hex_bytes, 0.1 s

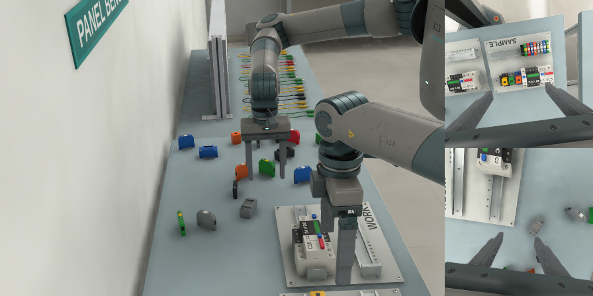R 78 722 1183, 0 100 0, -100 0 0, 76. L 163 587 693, 0 100 0, 0 0 -100, 128. Base. Camera 834, -3 47 88, 100 6 0

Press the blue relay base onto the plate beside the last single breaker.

6B78B282680080080068B800800800800800800000800800800
